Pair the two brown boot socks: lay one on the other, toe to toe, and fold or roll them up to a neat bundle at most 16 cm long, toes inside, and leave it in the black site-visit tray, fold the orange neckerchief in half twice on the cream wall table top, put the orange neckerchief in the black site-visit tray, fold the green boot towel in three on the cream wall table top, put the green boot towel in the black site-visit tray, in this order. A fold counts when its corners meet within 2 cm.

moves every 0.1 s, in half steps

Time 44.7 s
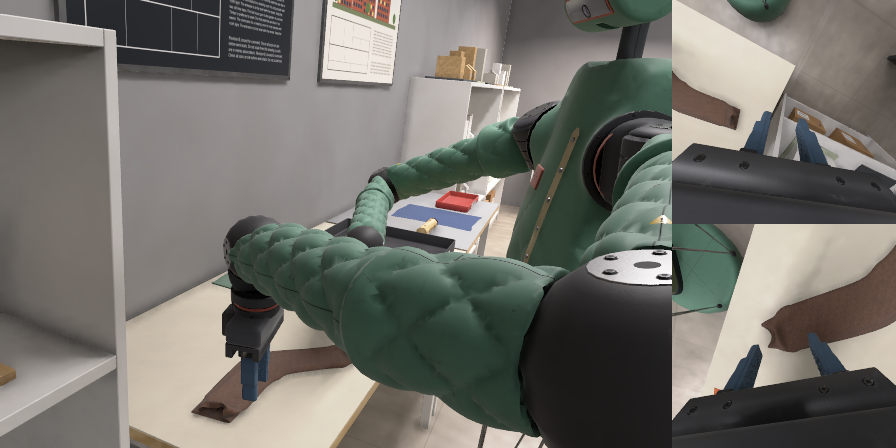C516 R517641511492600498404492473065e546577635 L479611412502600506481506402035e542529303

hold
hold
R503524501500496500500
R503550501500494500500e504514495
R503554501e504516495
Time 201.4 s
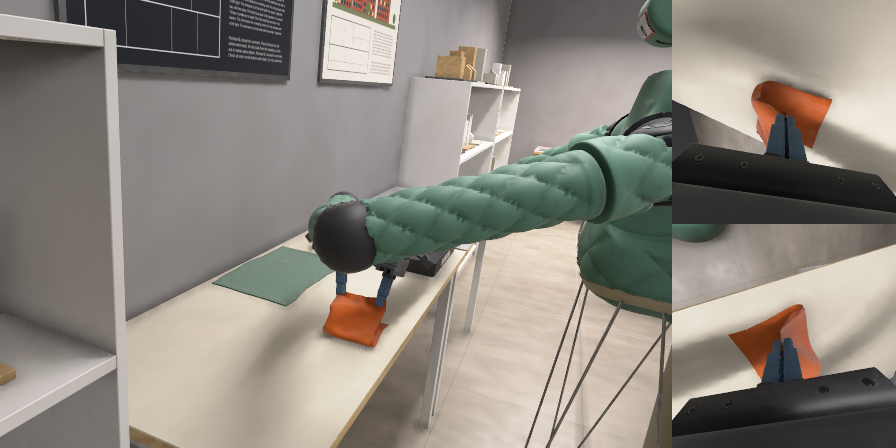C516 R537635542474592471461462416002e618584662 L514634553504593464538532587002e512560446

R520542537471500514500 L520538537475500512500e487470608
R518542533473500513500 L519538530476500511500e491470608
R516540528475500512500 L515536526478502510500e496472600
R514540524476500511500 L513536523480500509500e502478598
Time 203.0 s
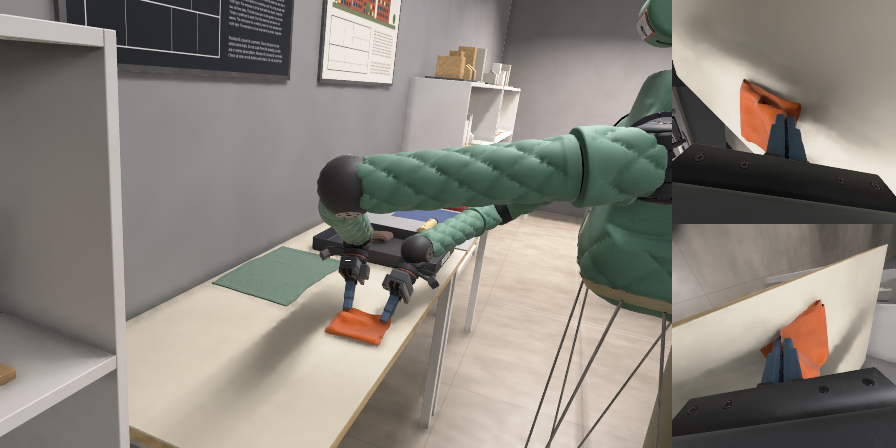C516 R542651553461574444469433433002e650595673 L519649563492580440532559574002e511548483

hold
hold
R503498496500500500515 L501498497500500500515
hold
hold
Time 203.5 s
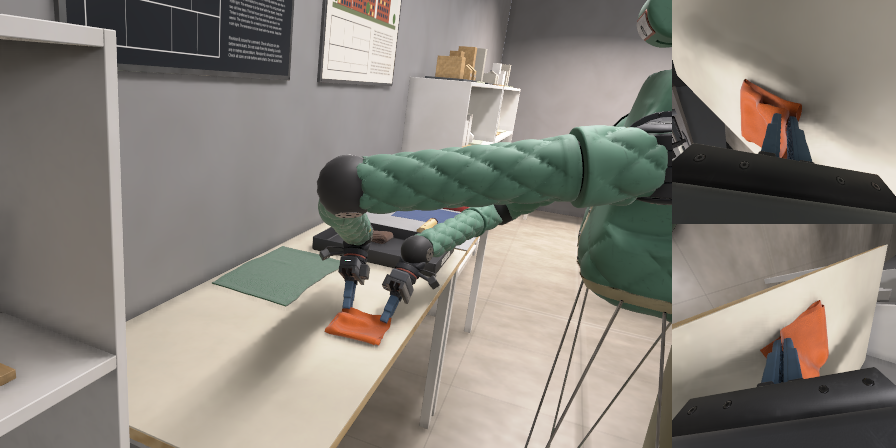C516 R543651552461574444469433433002e650595673 L519649563492580440532559574017e511548483

hold
hold
hold
R502498499 L503496501
R505492509 L508490510
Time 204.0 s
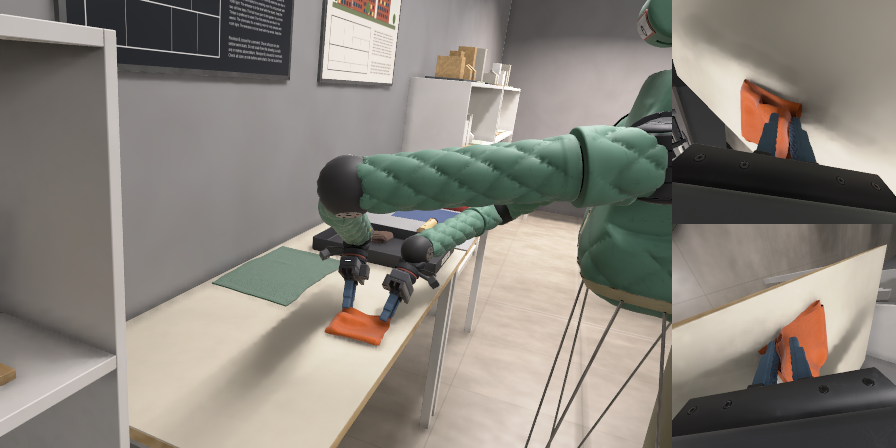C516 R543651552461573444469433433017e650595673 L519648563492580440532559574017e511548483

R512484521 L512482521
R516470532503500498500 L514468533502500499500
R516460537508500498500 L512456537505500497500e502472533
R504452523524500489500 L495444528520500491500e491444500
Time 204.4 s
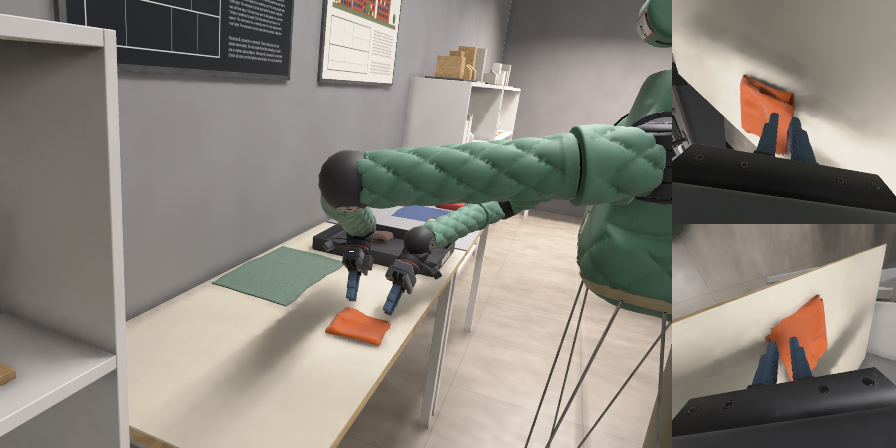C516 R545645559462575446469435431017e654590678 L521643570493581441532558575017e512544488

R487450505540500482500e405452489 L476438514535500485500e483450450
R472454483547498478500e370452467 L454436496542500481500
R468466475549498477500e363456451 L445440487542500481500
R466480468546500479500e366466437 L440444483537500484500e493512405
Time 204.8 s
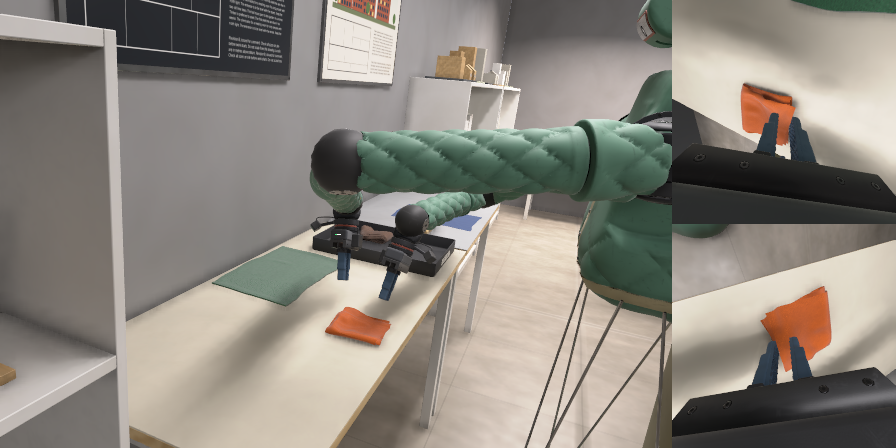C516 R541637558475593472462464415017e631580673 L513630571504594466538531587017e508535470

R467492466538500481500e379474430 L440450483532500487500e498520419
R468500463531500482500 L441456480527500487500
R468504463528500484500 L443456479524500489500
R475506468523498487500 L451464482520500491500
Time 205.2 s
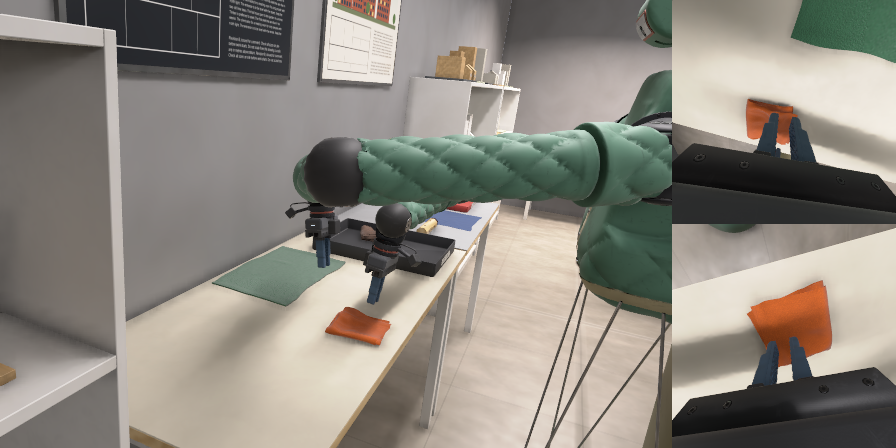C516 R533637551488599496459491409017e608576659 L499620567513598486540508591017e507536453

R482504476517500490500 L464472485515500494500
R490502487510500494500 L480482493508500498500
R498498497
hold
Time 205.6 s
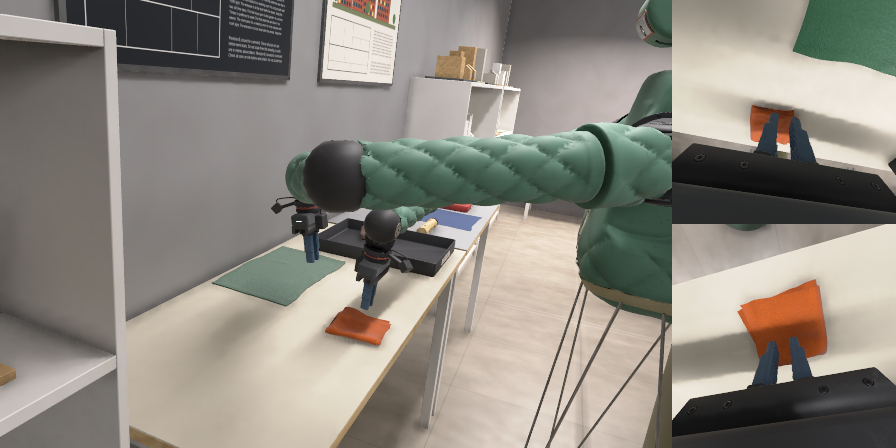C516 R530638547493600504459501409017e601575652 L494617565516598493540500591017e507536447

hold
hold
hold
hold
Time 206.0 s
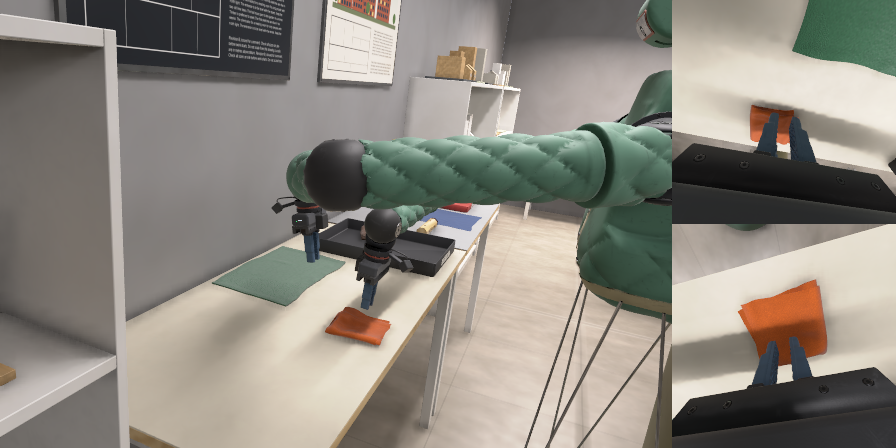C516 R530638547492600504459501409017e600575652 L494617565516598492540500591017e507536447

R504498503
hold
hold
hold
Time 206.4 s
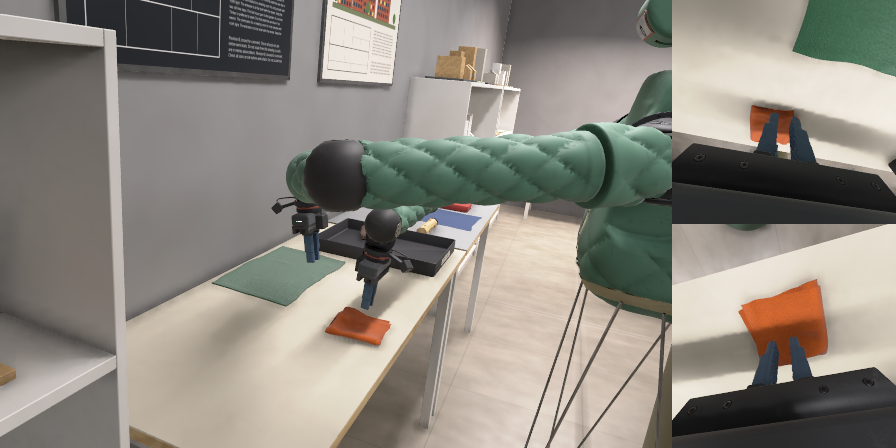C516 R530638548492600504459501409017e601575652 L494617565516598492540500591017e507536447

hold
R496520500497500495513
R490544499494500490500
R491554500494500490500e502528483
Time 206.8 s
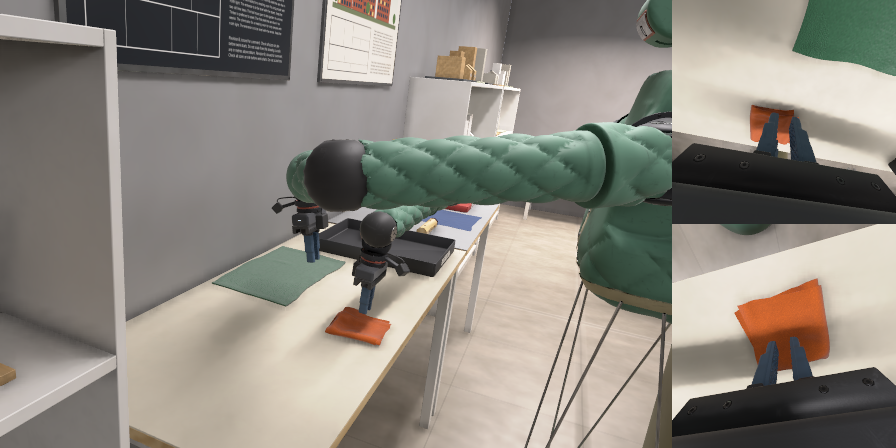C516 R529643547496600502459500409027e601577651 L494617565516598493540500591017e507536447

R496550500496500493500e501522486
R500538500
R502528499
R503516501
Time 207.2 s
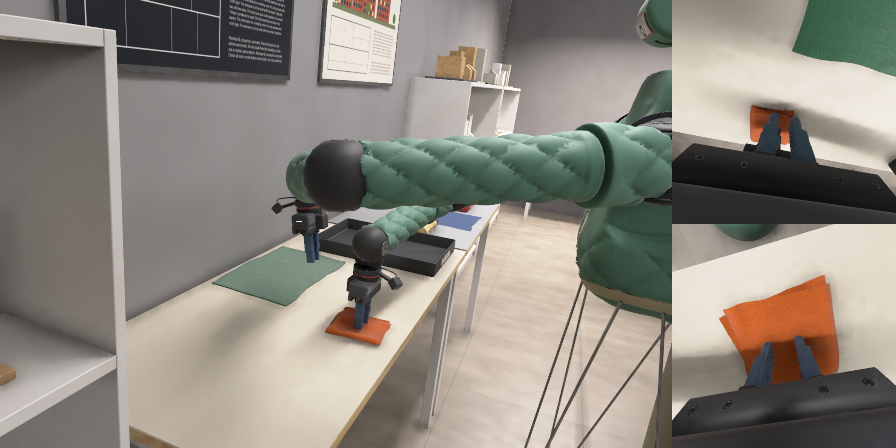C516 R528652548500600500459500409030e601581649 L494617565516598492540500591017e507535447

R503508501
R503502501
hold
hold
hold
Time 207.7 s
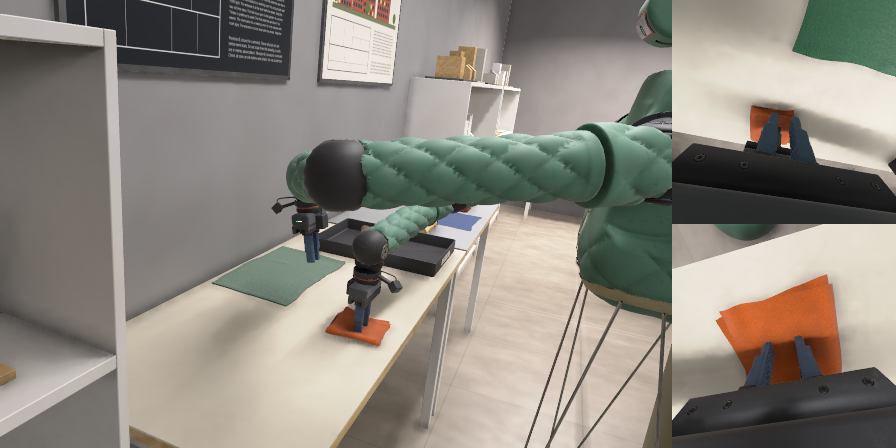C516 R528654548500600500459500409030e602582649 L494617565516598492540500591017e507535447

R506498499
R513498495
R520500491
R530500488
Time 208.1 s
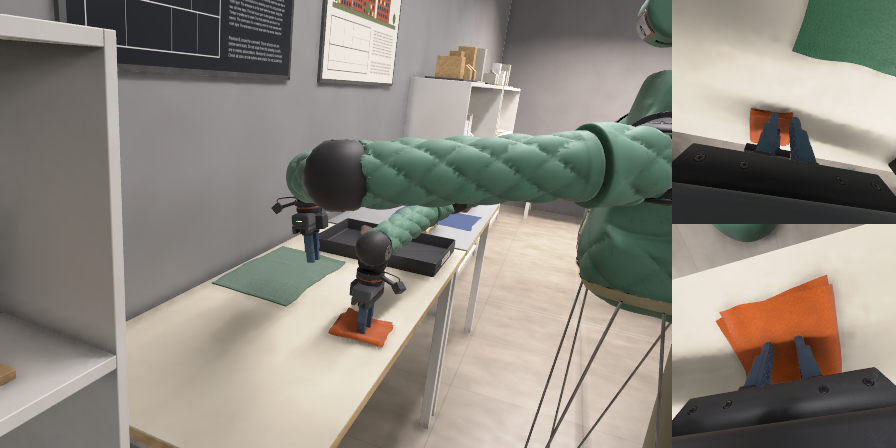C516 R530654546499600500459500409030e602582649 L494617565516598492540500591017e507535447

R538498486
R543498483499500498500e507508501
R543500483e504508500
R543500483e506510499
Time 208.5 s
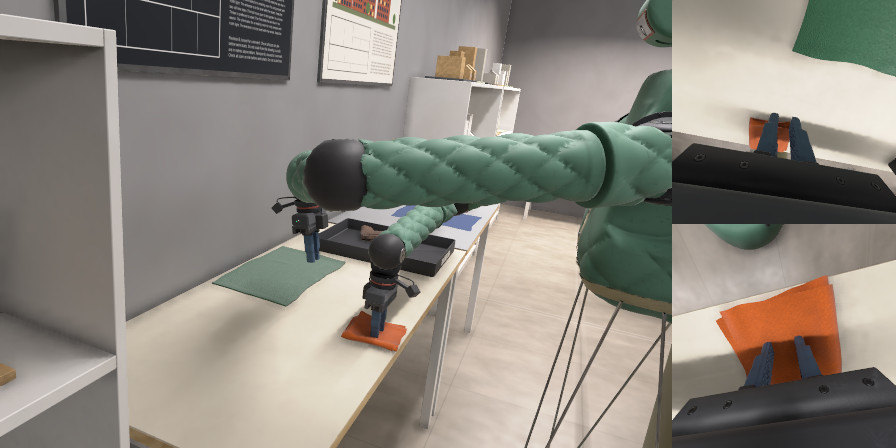C516 R539654542500600500459500409030e604584649 L494617565516598492540500591017e507535447

R541498484e506512499
R536500487e506510499 L503496501
R531500490
R523500492
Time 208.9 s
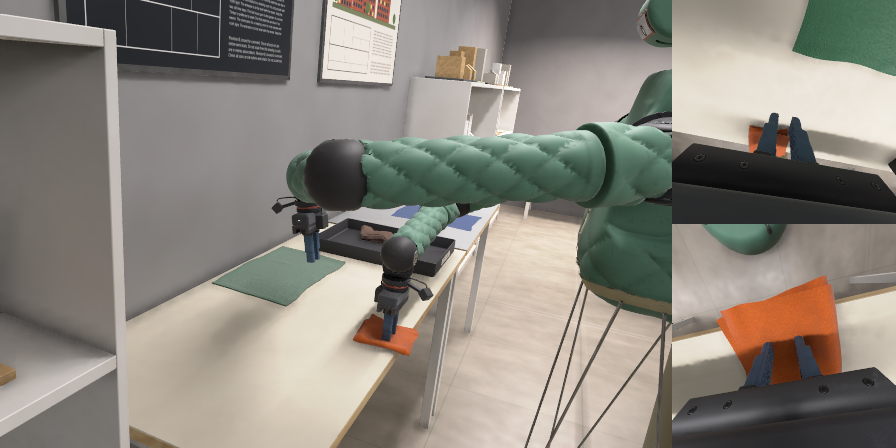C516 R546654539500600500459500409030e605585649 L494617565516598493540500591017e507535447

R516500496
hold
R504500500
hold
hold
